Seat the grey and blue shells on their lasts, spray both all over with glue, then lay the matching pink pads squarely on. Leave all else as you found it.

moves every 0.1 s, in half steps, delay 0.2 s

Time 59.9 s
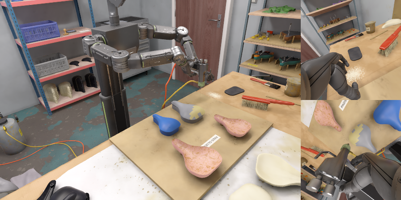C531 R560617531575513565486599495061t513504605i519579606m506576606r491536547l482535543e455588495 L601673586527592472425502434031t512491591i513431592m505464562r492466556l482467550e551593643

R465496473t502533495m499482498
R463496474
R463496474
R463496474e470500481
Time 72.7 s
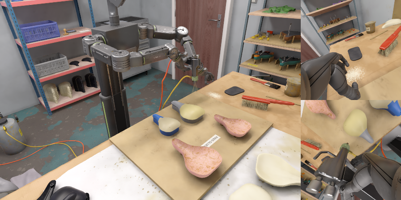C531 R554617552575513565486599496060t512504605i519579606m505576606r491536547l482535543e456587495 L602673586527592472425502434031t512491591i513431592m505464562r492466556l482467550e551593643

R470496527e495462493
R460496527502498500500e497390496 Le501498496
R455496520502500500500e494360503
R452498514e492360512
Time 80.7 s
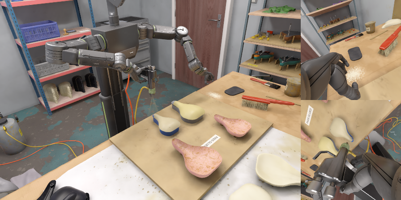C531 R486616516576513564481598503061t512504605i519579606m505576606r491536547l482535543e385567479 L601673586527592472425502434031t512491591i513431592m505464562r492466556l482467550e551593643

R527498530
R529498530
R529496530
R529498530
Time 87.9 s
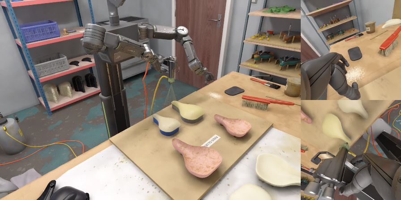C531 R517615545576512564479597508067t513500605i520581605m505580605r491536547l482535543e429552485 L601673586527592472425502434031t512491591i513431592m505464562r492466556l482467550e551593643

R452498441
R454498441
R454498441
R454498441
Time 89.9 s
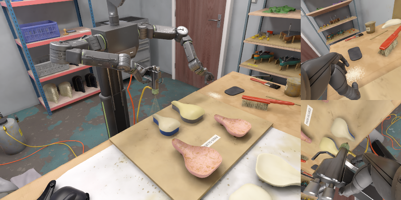C531 R492615510576512564479597508068t513500604i520581605m505580606r491536547l482535543e390567477 L601673586527592472425502434031t512491591i513431592m505464562r492466556l482467550e551593643

hold
hold
R498498502
hold
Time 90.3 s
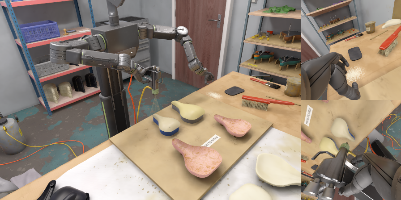C531 R492615510576512564479597508068t513500604i520581605m505580606r491536547l482535543e390567477 L601673586527592472425502434031t512491591i513431592m505464562r492466556l482467550e551593643

hold
hold
hold
hold
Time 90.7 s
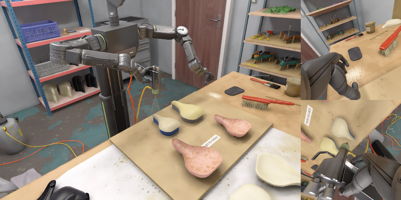C531 R492615510576512564479597508068t513500604i520581605m505580606r491536547l482535543e390567477 L601673586527592472425502434031t512491591i513431592m505464562r492466556l482467550e551593643

hold
hold
hold
hold
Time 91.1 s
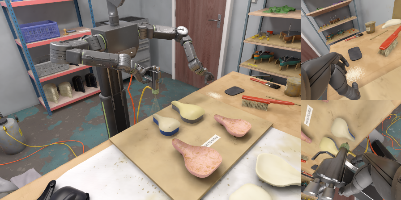C531 R492615510576512564479597508068t513500604i520581605m505580606r491536547l482535543e390567477 L601673586527592472425502434031t512491591i513431592m505464562r492466556l482467550e551593643

hold
hold
hold
R495500497496500503500t500509501i500493501m500492500r500500501
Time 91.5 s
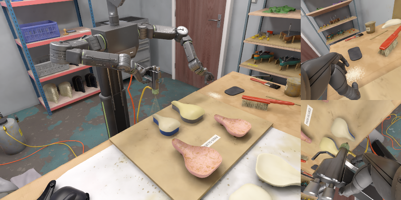C531 R492615510576512564479597508068t513500604i520581605m505580606r491536547l482535543e390567477 L601673586527592472425502434031t512491591i513431592m505464562r492466556l482467550e551593643

R490502489492498503500t500515501i499489501m500488500
R484508474483496509500t501517500i499488501m499487499
R477514461476494512500i499487501r500500499
R471522446466490518500t501515500
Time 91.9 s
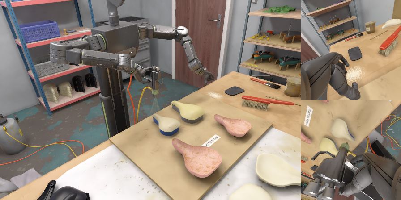C531 R492615510576513564478597506066t512501605i520580605m506579606r491536548l482535543e390566477 L601673586527592472425502434031t512491591i513431592m505464562r492466556l482467550e551593643

R465528435461488521500
R461532425455488524500e504492501
R459534422451486524500e502498500
R456534418447486525500e504500499
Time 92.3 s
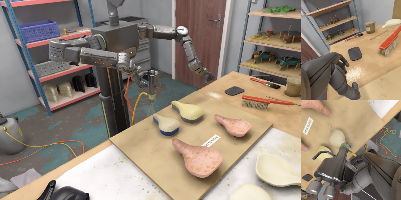C531 R488619502571529564470595490062t512504605i520579606m505577605r492536547l482535543e390564478 L601673586527592472425502434031t512491591i513431592m505464562r492466556l482467550e551593643

R456536418448486527500e510500498
R456536418448486527500e510500498
R456538420448486527500e512498498
R456538420448486527500e516492499
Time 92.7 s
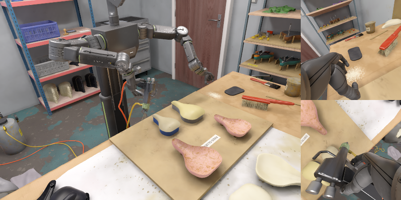C531 R481626489560555558460584462062t512503605i520579606m505576606r492536547l482535543e390564478 L601673586527592472425502434031t512491591i513431592m505464562r492466556l482467550e551593643

R458538420446486527500
R458536420446486527500
R458536420446486527500
R456538420448486527500t502515500m500492500
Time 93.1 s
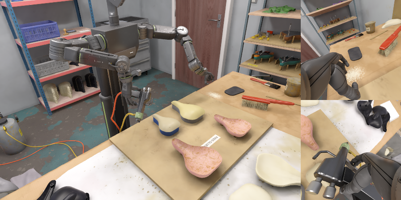C531 R474633475547577544453563438062t512503605i520578606m505576606r492536547l482535543e391563478 L601673586527592472425502434031t512491591i513431592m505464562r492466556l482467550e551593643

R457538422448484527500
R457540422448484527500e526502496
R457540424448484527500e528506495
R457540424445484525500
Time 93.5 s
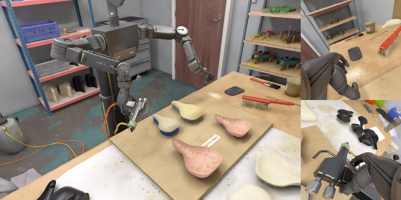C531 R467640461531592522452536420062t513502605i520578606m505576606r492536547l482535543e394563478 L601673586527592472425502434031t512491591i513431592m505464562r492466556l482467550e551593643

R457540424445486525500e523530492
R459540424447486525500t499516500i499490501
R460540428449486525500e519546491
R465536435455486522500e517546493
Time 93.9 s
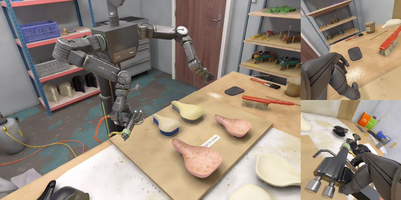C531 R460647448517599497456505410063t514501605i520578606m505576606r492536547l482535543e397565477 L601673586527592472425502434031t512491591i513431592m505464562r492466556l482467550e551593643

R469530446461488519500t498517500m501493499e509548494
R475522462470490515500e501544496
R482512475479494510500
R489506486487496506500
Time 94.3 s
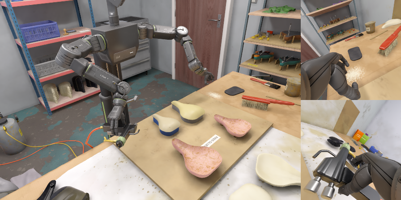C531 R454654436506596474464477410064t514500605i519578606m505576606r492536547l482535543e399572476 L601673586527592472425502434031t512491591i513431592m505464562r492466556l482467550e551593643

hold
Rt498518500i501491500
R498496502
hold
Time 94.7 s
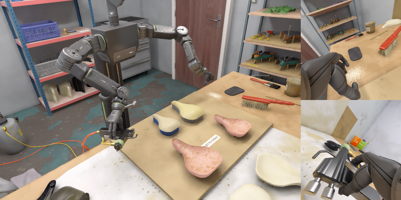C531 R451656432502594465467468411064t513500605i519578606m505576606r492536547l482535543e399576475 L601673586527592472425502434031t512491591i513431592m505464562r492466556l482467550e551593643

hold
hold
R496498499t498517500i499493501
R491502493498504500500
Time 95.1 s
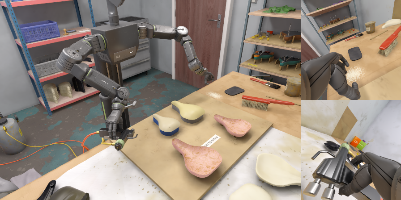C531 R451656432502593465468467411064t512500605i520577606m505576606r492536547l482535543e399576475 L601673586527592472425502434031t512491591i513431592m505464562r492466556l482467550e551593643

R484510487498508500500t499516500m500494499
R476516480498510500500t499515500
R469524473498514500500i500493500
R460530464496518501500e500536500 Le501502496
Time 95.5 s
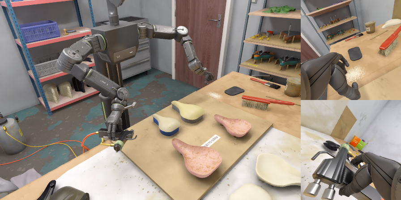C531 R450657431501593464466467412065t512500604i519578606m505576606r492536547l482535543e399577475 L601673586527592472425502434031t512491591i513431592m505464562r492466556l482467550e551593643

R455534459496522501500i500494500
R452538455496524501500
R450538454496524501500t501516501m500494500
R452538453494524501500
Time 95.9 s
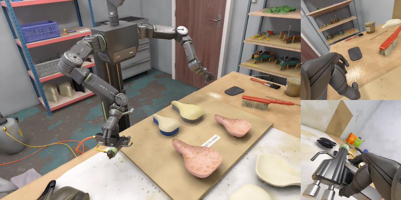C531 R446661426498593463459466415066t511498604i520577606m505577606r492536547l482535543e399581475 L601673586527592472425502434031t512491591i513431592m505464562r492466556l482467550e551593643

R452540455494522503500
R457540461496522503500
R464540467496518501500e523548504
R472540476498514500500
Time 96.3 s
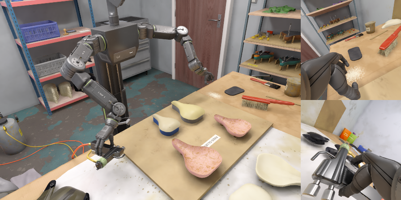C531 R437669417492592462447464423067t512498604i520578606m505578606r492536547l482535543e401587475 L601673586527592472425502434031t512491591i513431592m505464562r492466556l482467550e551593643

R479540485
R487542492498504500500
R493542497498502500500
R496540501
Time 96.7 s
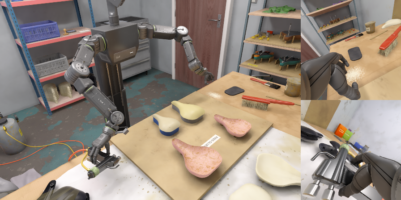C531 R432676412488592462441463428067t512498604i520578606m505578606r492536547l482535543e404594476 L601673586527592472425502434031t512491591i513431592m505464562r492466556l482467550e551593643

R498534502
R498528502
R499518504
R499512504e503522506
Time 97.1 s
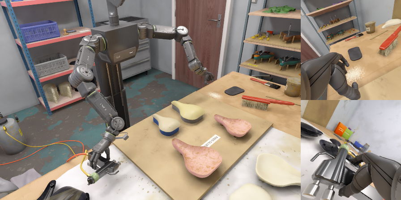C531 R431684411487591462440462429067t512498604i520578606m505578606r492536547l482535543e407599478 L601673586527592472425502434031t512491591i513431592m505464562r492466556l482467550e551593643

R498504502
Rt502516501m500493499
hold
hold
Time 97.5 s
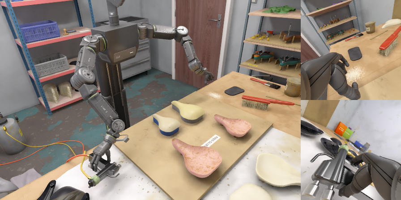C531 R431687411487591462440462429067t512498604i520578606m505578606r492536547l482535543e408603478 L601673586527592472425502434031t512491591i513431592m505464562r492466556l482467550e551593643

hold
hold
hold
hold
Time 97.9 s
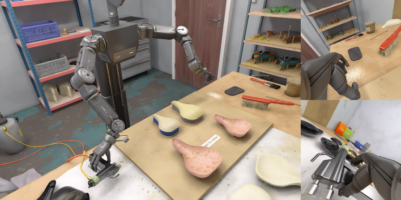C531 R431687411487591462440462429067t513498604i520578606m505577606r492536547l482535543e408603479 L601673586527592472425502434031t512491591i513431592m505464562r492466556l482467550e551593643

R501494504
hold
hold
hold
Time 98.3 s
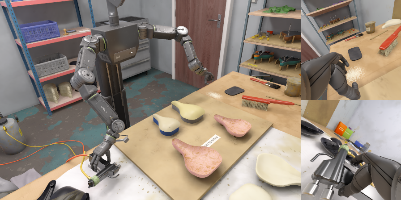C531 R431687411487591462440462429067t513498604i520578606m505577606r492536547l482535543e408603479 L601673586527592472425502434031t512491591i513431592m505464562r492466556l482467550e551593643

R498500502500500498500
R498506502
R498516502499498496500
R498524500499498496500
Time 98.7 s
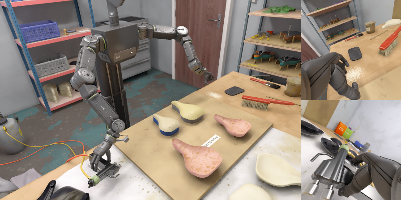C531 R431687412488591462440462429067t513498604i520578606m505577606r492536547l482535543e408603479 L601673586527592472425502434031t512491591i513431592m505464562r492466556l482467550e551593643

R498530500499498494500
R498530500499496494500
R498526500
R498518500499498496500e502526510
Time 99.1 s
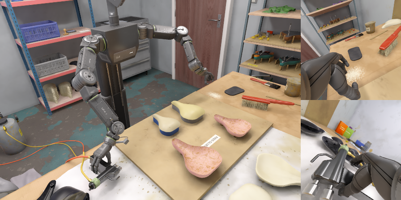C531 R431691411490592461440463429067t513498604i520578606m505577606r492536547l482535543e409606480 L601673586527592472425502434031t512491591i513431592m505464562r492466556l482467550e551593643

R498510502
hold
hold
hold
